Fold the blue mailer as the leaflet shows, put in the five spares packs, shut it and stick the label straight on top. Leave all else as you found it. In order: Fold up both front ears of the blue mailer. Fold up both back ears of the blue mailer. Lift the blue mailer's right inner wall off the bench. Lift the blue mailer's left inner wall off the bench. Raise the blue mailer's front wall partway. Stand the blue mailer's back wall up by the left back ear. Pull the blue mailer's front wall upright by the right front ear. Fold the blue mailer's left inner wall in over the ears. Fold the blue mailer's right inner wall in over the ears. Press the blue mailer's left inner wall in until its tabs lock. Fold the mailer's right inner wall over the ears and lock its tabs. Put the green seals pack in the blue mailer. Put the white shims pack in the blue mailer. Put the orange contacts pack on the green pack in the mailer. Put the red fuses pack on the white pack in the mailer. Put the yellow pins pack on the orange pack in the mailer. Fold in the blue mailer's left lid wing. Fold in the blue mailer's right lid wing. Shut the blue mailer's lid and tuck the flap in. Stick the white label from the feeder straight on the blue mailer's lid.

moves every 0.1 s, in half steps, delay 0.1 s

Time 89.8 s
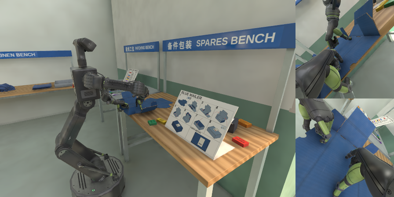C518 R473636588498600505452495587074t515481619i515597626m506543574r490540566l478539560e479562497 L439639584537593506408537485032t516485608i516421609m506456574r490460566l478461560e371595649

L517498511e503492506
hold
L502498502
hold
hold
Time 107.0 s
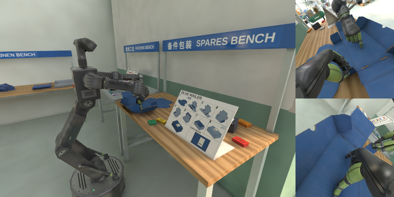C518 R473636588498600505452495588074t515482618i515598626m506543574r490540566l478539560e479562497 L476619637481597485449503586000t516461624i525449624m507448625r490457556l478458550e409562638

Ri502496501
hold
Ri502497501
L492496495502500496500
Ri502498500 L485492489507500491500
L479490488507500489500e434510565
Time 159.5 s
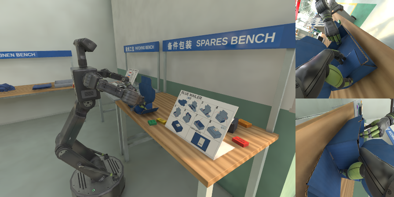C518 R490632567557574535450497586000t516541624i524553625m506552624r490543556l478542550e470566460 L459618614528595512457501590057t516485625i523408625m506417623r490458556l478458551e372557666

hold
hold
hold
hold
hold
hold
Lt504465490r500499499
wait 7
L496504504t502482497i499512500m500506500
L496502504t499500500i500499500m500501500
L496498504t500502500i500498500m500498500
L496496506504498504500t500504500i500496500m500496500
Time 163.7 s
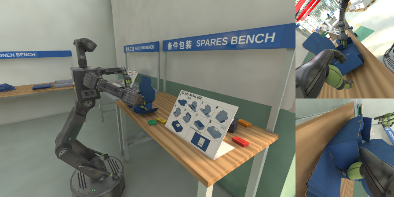C518 R490632567557574536450497586000t515541624i524553625m506552624r490543556l478542550e470566460 L439594644509598482456520588063t515492625i524414625m507415625r490460566l479461560e353554670

hold
L502498476502484502500t500495500i500507500m500506500
L504496454504468504500t500489500i500513500m500512500
Rt503534483i498490496m498482489 L503494444504462504500t500489500i500513500m500512500
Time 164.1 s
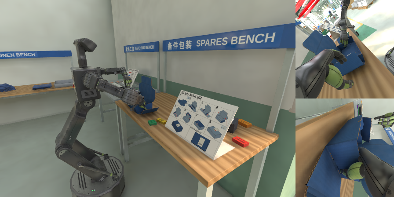C518 R490632567557574536450497586000t516541624i524553625m506552624r490543556l478542550e469566460 L440594640509598485446518582052t515488625i524420625m506420625r490460566l479461560e350553670

L503496446504460502500t500490500i500510500m500507500
L505496446504460502500t500497500i500504500m500505500
L505496446504462502500t500497499i500502500
L505496446504462504500m500501500
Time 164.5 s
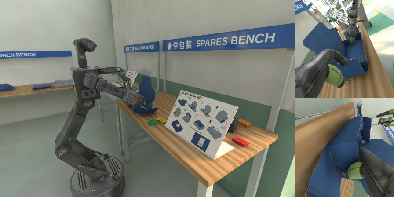C518 R490632567557574536450497586000t515541625i524553625m507552625r490543556l478542550e469566460 L441593630511599490427515566035t515480625i524429625m506429625r490460566l479461560e347551671

L505496446504460504500t500492499i500504500m500503499r500499499l500500498e514476501
L507500446502460504500t500498500i500501500m500502500r500499500l500500499
L506506450502462502500t500492499i500503500m500505499r500499499l500500498
L508514455502460502500t500502500i500498500m500499500r500500501l500500501
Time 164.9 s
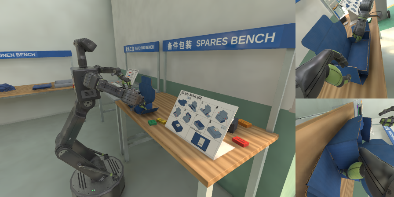C518 R490632567557574536450497586000t515541625i524553625m507552625r490543556l478542550e470566460 L442594618510599496409510540027t515474624i524432625m506432625r490459565l479461559e351547671

L510518457500460504500
L512522457500460504500m500497501
L510522457500460504500t500502501
L510520457500460502500
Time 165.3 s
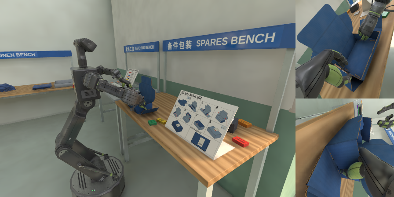C518 R490632567557574535450497586000t515541625i524553625m507552625r490543556l478542550e470566460 L444598610508600498402508516031t515476624i524430625m506430625r490460566l479461560e360549670

L510520457500460502500
L510522457500460504500
L510522457500462504500
L510520457502462504500
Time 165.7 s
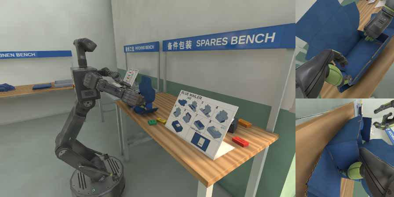C518 R490632567557574536450497586000t515541625i524553625m507552625r490543556l478542550e469566460 L446603600505600500402505483032t515477625i524430625m506430625r490460566l479461560e380555663

L510522457502462504500
L507526460500464502500e570518452
L505532468500470502500e554522456
L504542482502482502500
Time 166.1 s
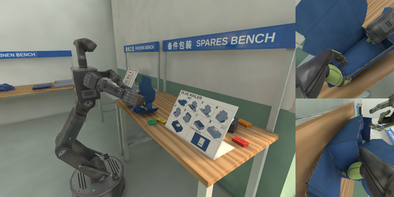C518 R490632567557574536450497586000t515541625i524553625m507552625r490543556l478542550e469566460 L448609592503600501409503458032t515477625i524430625m506430625r490460566l479461560e395560653

L501552494
L496558502500500500500
L496556504
L498534502
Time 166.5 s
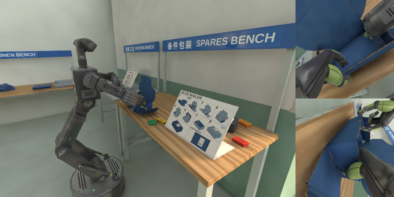C518 R490632567557574536450497586000t515541625i524553625m507552625r490543556l478542550e469566460 L448620591502600501410502456032t515477625i524430625m506430625r490460566l479461560e396565650

hold
hold
hold
hold
hold
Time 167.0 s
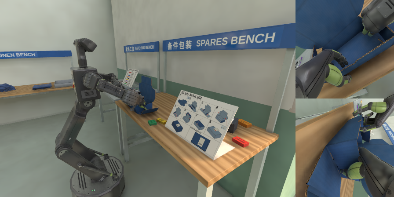C518 R490632567557574536450497586000t515541625i524553625m507552625r490543556l478542550e469566460 L449623591502600501410502456032t515477625i524430625m506430625r490460566l479461560e395568650

L496498502
Rt504533482 L496498504
hold
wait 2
L500498500t500494500i500504500m500505500
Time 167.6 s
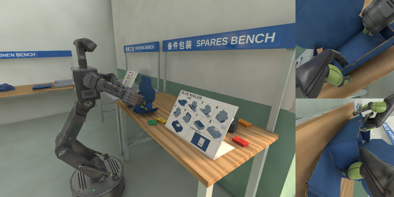C518 R490632567557574536450497586000t516541624i524553625m507552625r490543556l478542550e469566460 L448623591502600501410502456032t515477625i524430625m506430625r490460566l479461560e395568651

hold
Rt504533483m498481488 Lt500494500i500504500m500506500
Lt500495500i500504500m500506500
Lt500495500i500504500m500506500
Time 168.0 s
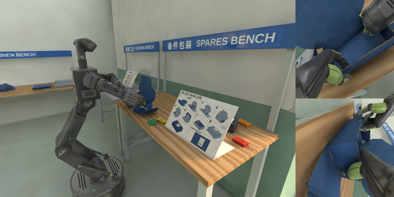C518 R490632567557574536450497586000t515541624i524553625m506552625r490543556l478542550e469566460 L449623591502600501410502456019t515470625i524435625m506437626r490460566l479461560e395568651

Lt500495500i500504501m500506500
Lt500495500i500504501m500506500
Lt500495500i500505500m500506500
Lt499495500i500507500m500506500
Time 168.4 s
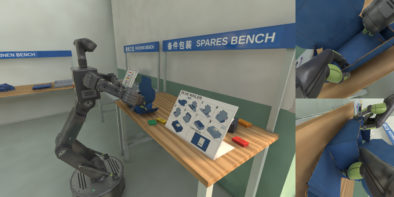C518 R490632567557574536450497586000t515541624i524553625m506552625r490543556l478542550e470566460 L449623591502600501410502456007t516464625i524440626m507444626r490460566l479461560e395568651

Lt499495499i500507499m500505499
L498498500t500494499i500507499m500501499
Lt501493498m499505498
Lt502481492i498508496m499511494r500500498l500500498
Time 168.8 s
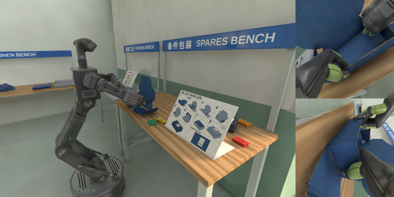C518 R490632567557574536450497586000t515541624i524553625m506552625r490543556l478542550e470566460 L449623591502600501410502456000t515461625i524446626m507446626r490460566l479461560e395568651

Lt504470485i496514493m498517491r500500497
Lt504467483i496515493m498518490l501500497
Lr500500497
Lr500500497l501499498
R500504500498500502500 L498504500l501500498
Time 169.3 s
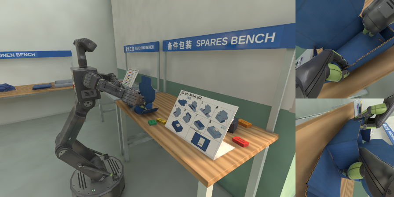C518 R490632567557574536450497586000t515541624i524553625m506552625r490543556l478542550e470566460 L449623591502600501410503456000t515460624i524447625m507447626r490460562l479461556e395568651

R500502498497500506500i497489495 L498508500r500500497l500500498
R500502498 L500508502e500500500
R500502500498502504500 L500510502m498516491r500500497l500500498e500498502
L502510504
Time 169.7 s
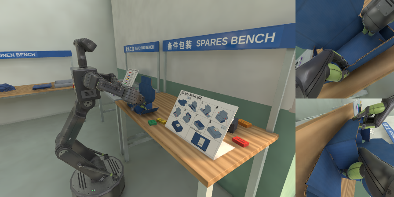C518 R490632567555576535450497586000t515541624i524553625m506552625r490543556l478542550e471564462 L449623591503600501410503456000t515460624i524448625m507448625r491460559l479460554e395568651

L506510504i496513494r499499498l500499498
L507510507
L507510507
Lt505467483r500499499l500499499
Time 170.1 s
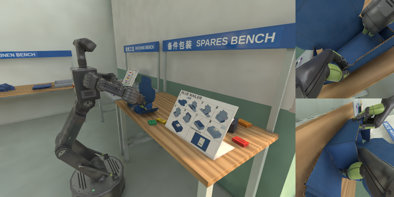C518 R490632567555577534450497587000t515541624i524553625m506552625r490543556l478542550e471564462 L450623592502600501410503456000t515460624i524448625m506448625r490459557l478459552e395567651

hold
L500510502
Lr500498499
hold
L504512504
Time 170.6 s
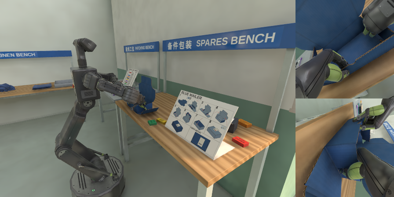C518 R490632567554577534450497587000t515541624i524553625m506552625r490543556l478542550e471564462 L450623592502600501410503456000t515460624i524448625m506448625r490457556l478458551e395567651

L505512506
L506512504
hold
hold
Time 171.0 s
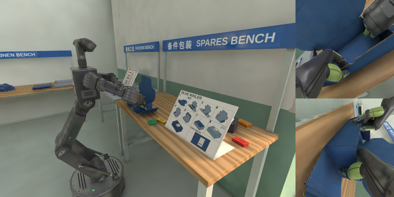C518 R490632567555577534450497587000t515541624i524553625m506552625r490543556l478542550e471564462 L451623592502600501410503456000t515460624i524448625m506448625r490457556l478458551e395567651

hold
R498504498502500498500
R498504498503500494500
R498504498505500490500
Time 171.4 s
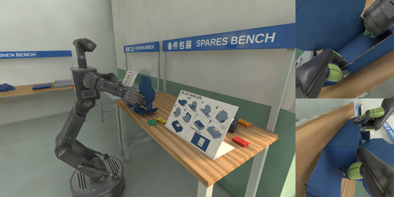C518 R490632567556575535450497586000t515541624i524553625m506552625r490543556l478542550e470566461 L451623592502600501410503456000t515460624i524448625m506448625r490457556l478458551e395567651

R498504498505500490500
R500504498503502492500
R500504498503502494500
R500504498502500496500
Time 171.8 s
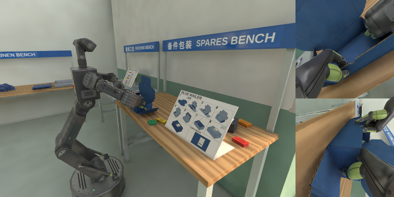C518 R490632567560571537450497586000t515541624i524553625m506553625r490543556l478542550e468570459 L451623592502600501410503456000t515460624i524448625m506448625r490457556l478458551e395567651

hold
hold
R500504498502500496500m498480487
R500504498503500492500
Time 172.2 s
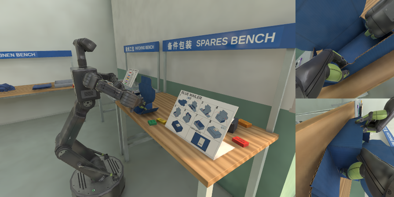C518 R490632567561570538450497586000t515541624i524553625m506552625r490543556l478542550e468570459 L451623592502600501410503456000t515460624i524448625m506448625r490457556l478458551e395567651

hold
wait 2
L498510502t503483493i498507497m499508496
L498508502t500499500i500501500m500501500
L498506502t500502500i500498500m500498500
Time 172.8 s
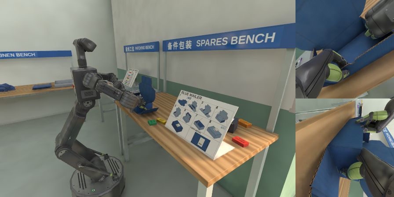C518 R490631567562569538450498586000t516541624i524553625m507552625r490543556l478542550e467571459 L451623592502600501410503456000t515460624i525448625m506448625r490457556l478458551e395567651

Lt500504500i500496500m500496500
Lt500509500i500489500m500487500r500501502l500501501
L498500500t500512499i500488500m500487499r500504504l500501504
Lt500508500m500491500r500501505l500501503
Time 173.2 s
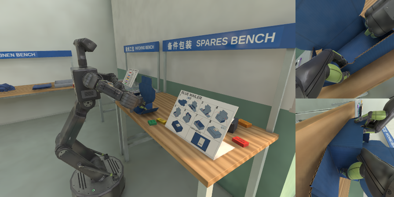C518 R490631567562569538449497586000t516541624i524553625m507552625r490543556l478542550e467571458 L451624593502600501410502456012t515467624i525441625m506440626r490457557l478459552e395568651

Lt500503500i499496500m500497500r500501503l501501505
Lr500499505l500500503
Ll500500503
L498492500t500505500i500494500m500495500l500500502
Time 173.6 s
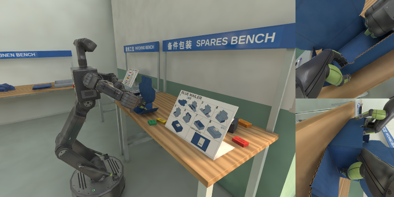C518 R490631567562569538449498586000t516541624i524553625m507552625r490543556l478542550e467571458 L451624593502600501410502456024t515473624i524434625m506434625r490459563l478460557e395568651

L496468500t500517500i500482500m500483500r500500502
L496440500t500519500i500481500m500482500
L496430504500504500500t500514500i500487500r500501501l501500501e499460514
L493436509500512498500r500501501e488456519
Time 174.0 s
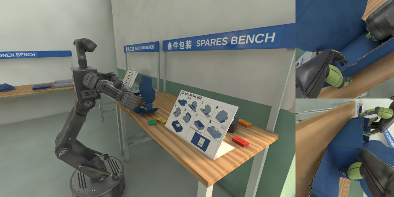C518 R490631567562569538449497586000t516541624i524553625m507552625r490543556l478542550e467571458 L451616592502600501410503456056t515488625i524417625m506418625r490459565l478460558e395562652

L490450523500522496500m500498500l501501501e461464539
L485464535500532496500e438468549
L482470541499538494500
L484468543499540494500
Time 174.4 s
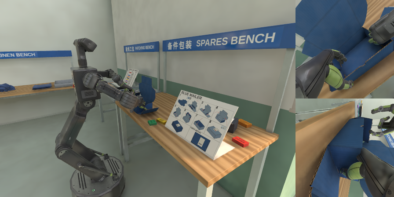C518 R490631567562569538449498586000t516541624i524553625m507552625r490543556l478542550e467571458 L449606598505600501404505474062t515492625i524415625m506414625r490460566l479461560e384555661

L484468543501538494500
L486470541501538494500
L486472541499538494500
Rm497480486 L484470541499538494500
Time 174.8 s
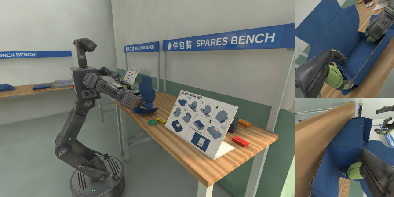C518 R490631567562569538449498586000t516541624i524553625m507552625r490543556l478542550e467571458 L447601606509600499400509499063t515492625i524415625m506414625r490460566l479461560e370552667

L484468541501538494500
L484470541501540494500
L486470541501540494500
L486474541499538494500
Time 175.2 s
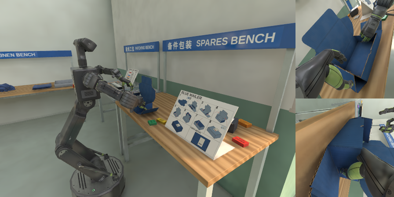C518 R490631567562569538449498586000t516541624i524553625m507552625r490543556l478542550e467571458 L443594616513599495406514531063t515492625i524415625m506414625r490460566l479461560e351547671

L490490547495538492500
L491508553491538491500
L493516558491538489500
L493516558491536489500
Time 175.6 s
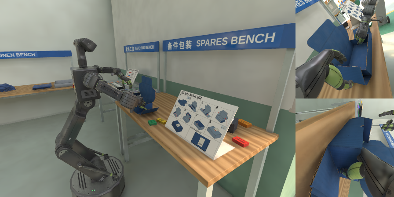C518 R490631567562569538449498586000t516541624i524553625m507552625r490543556l478542550e467571458 L442592625516598488417520552063t515492625i524415625m506414625r490460566l479461560e344548671

L493516558491536489500
L493514558489538489500
L495514556489538489500
L495514556491538489500e536522497
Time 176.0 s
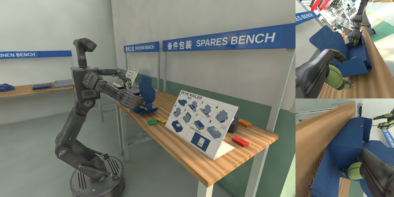C518 R490631567562569538449498586000t516541624i524553625m507552625r490543556l478542550e467571458 L441596639519595474438532571063t515492625i524415625m506414625r490460566l479461560e345556670

L496514552491536489500e546514498
L496512546493530491500e547514496
L498506526496518496500
R500506496 L499500508
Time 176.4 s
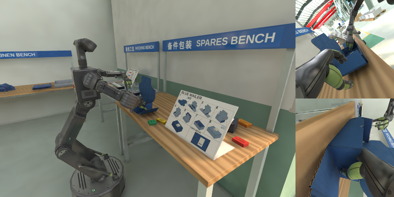C518 R490631567562569538449498586000t516541624i524553625m507552625r490543556l478542550e467571458 L441599650519591463459541581063t515492625i524415625m506414625r490460566l479461560e353559670

hold
hold
L498498498
Ri497490496m497479485
L498498496
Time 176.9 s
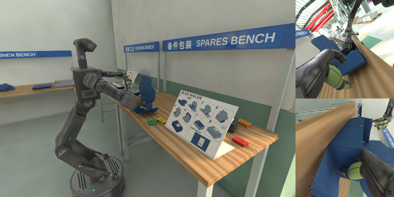C518 R490631567562569538449498586000t516541624i524553625m507552625r490543556l478542550e467571458 L440599650518591463460541582063t515492625i524415625m506414625r490460566l479461560e354559670

hold
hold
hold
L515524471494500496500
L529548446491500493500
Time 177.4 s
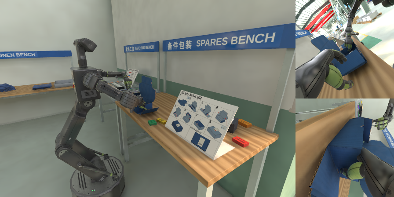C518 R490632567562569538449498586000t516541624i523553625m507552625r490543556l478542550e467571458 L440599650518591463460541582063t515492625i524415625m506414625r490460566l479461560e354559670

L534558435488500495500
L532552436488498495500
L527540442
L524524450
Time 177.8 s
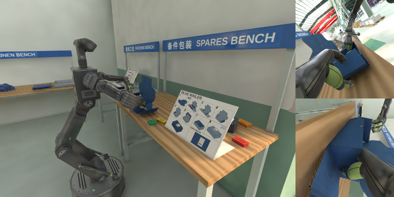C518 R490631567562569538449498586000t516541624i523553625m507552625r490543556l478542550e467571458 L447610637522587456461549578063t515492625i524415625m506414625r490460566l479461560e358567667

L522510452
L522502450
L524502450504500500500
L524508450506500503500
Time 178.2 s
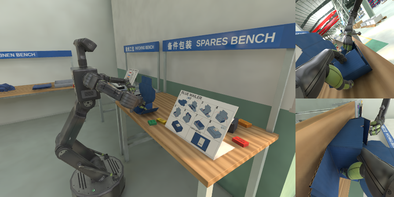C518 R490631567562569538449498586000t516541624i523553625m507552625r490543556l478542550e467571458 L453614625522587456461550578063t515492625i524415625m506414625r490460566l479461560e363571665

L522514450508500503500
Rt503532484 L522518454512500505500
L517520465519500510500
L510516477523500512500
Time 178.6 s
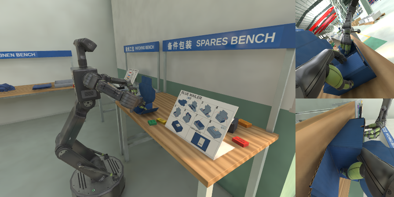C518 R490631567562569538449498586000t515541624i523553625m507552625r490543556l478542550e467571458 L458618616519591462460542581063t515493625i524415625m506414625r490460566l479461560e370571663

L503510488515500507500
L500502496t500499500
hold
Lt501498500
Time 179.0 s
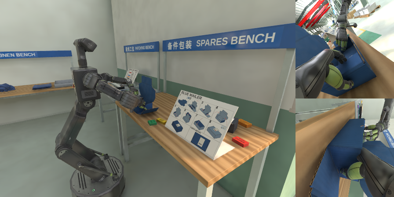C518 R490631567562569538449498586000t515541624i523553625m507552625r490543556l478542550e467571458 L459620614515594471458533585063t515493624i524415625m506414625r490460566l479461560e372569663

L498498498502500500500t501500500i500506500m500505500
L498502498510498499500
L496504498518496500500m500499500
L496506500522498500500t500493500i500502500m500502499
